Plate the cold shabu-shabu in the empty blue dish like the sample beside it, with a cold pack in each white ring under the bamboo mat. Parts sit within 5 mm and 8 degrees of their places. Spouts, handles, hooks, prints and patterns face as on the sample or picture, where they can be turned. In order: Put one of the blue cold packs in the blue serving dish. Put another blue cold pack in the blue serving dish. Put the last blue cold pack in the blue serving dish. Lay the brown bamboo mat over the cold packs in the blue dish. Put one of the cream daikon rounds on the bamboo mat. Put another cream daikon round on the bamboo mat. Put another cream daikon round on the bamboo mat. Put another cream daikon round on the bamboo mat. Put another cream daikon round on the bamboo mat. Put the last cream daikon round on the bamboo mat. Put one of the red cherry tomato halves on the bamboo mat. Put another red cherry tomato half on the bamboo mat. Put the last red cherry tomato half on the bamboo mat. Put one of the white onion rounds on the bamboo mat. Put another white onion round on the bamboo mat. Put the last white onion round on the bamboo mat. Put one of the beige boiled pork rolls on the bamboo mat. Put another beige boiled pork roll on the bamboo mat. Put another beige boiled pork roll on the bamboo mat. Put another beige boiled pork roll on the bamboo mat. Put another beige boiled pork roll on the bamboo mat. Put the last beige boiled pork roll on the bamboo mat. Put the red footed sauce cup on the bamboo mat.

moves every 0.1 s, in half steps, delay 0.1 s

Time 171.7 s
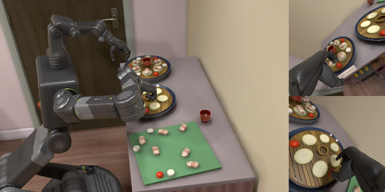C534 R499743584500600500588500548024t514520624i515575626m506543574r490541566l479539560e484680495 L459734682500600500400500495062t515492624i524415626m506414626r490460566l478461560e368702718

R534498396500534500500e454524426
R533498394500536500500e451532424
R529500394498534499500e449534432
R525500392497534501500e445536435
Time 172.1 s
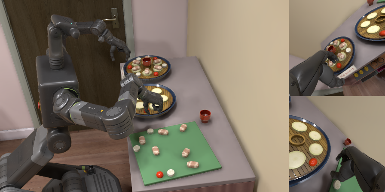C534 R507743559500600501598500522024t514520624i515575626m506543574r490541566l479539560e471687474 L459734682500600500400500495062t515492624i524415626m506414626r490460566l478461560e368702718

R522498393498534499500e442540437
R519498391500534500500e438542445
R514500391500534500500
R511498389498536499500
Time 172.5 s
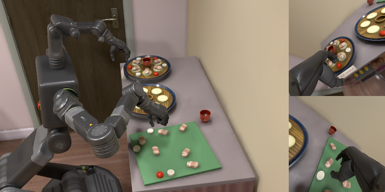C534 R511743539500600501600500501024t514520624i515575626m506543574r490541566l479539560e461694465 L459734682500600500400500495062t515492624i524415626m506414626r490460566l478461560e367702718

R508498390497536501500
R504498393497534501500
R500498393498532499500
R496500391498532499500
